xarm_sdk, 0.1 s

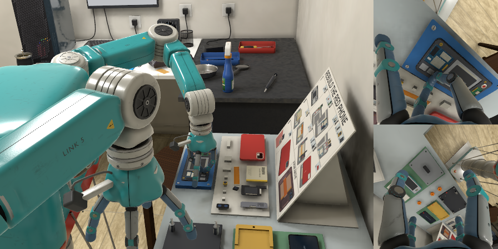R 313 -329 286, 0 0 -100, 0 100 0, 126, tips 0 -73 123, 72 0 123, 0 72 123, -72 0 123. L 400 232 28, 1 0 -100, -97 23 -1, 0, tips 0 3 122, 95 0 110, 0 -5 122, -95 0 109. Base. Camera 410 -782 687, -4 89 -45, 100 2 -5
right.set_servo_cartesian([313.0, -329.4, 285.6, 180.0, 0.1, -179.9])
right.set_gripper_position(850)
right.move_thumb(0.0, -72.6, 123.2)
right.move_index(72.4, 0.0, 123.3)
right.move_middle(0.0, 72.4, 123.3)
right.move_ring(-72.4, 0.0, 123.3)
left.set_servo_cartesian([399.8, 231.6, 27.9, -179.6, 0.0, -103.5])
left.set_gripper_position(0)
left.move_thumb(0.0, 2.9, 122.0)
left.move_index(95.2, 0.0, 109.5)
left.move_middle(0.0, -5.1, 122.0)
left.move_ring(-94.6, 0.0, 109.1)
base.move(0.0, 0.0, 0.0)

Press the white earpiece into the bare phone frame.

right.set_servo_cartesian([315.0, -329.0, 285.5, 180.0, -0.1, -179.9])
left.set_servo_cartesian([399.9, 231.7, 14.1, -180.0, -0.2, -103.5])
left.move_thumb(0.0, 1.9, 121.0)
left.move_index(96.1, 0.0, 108.8)
left.move_middle(0.0, -2.1, 120.0)
left.move_ring(-95.6, 0.0, 109.1)
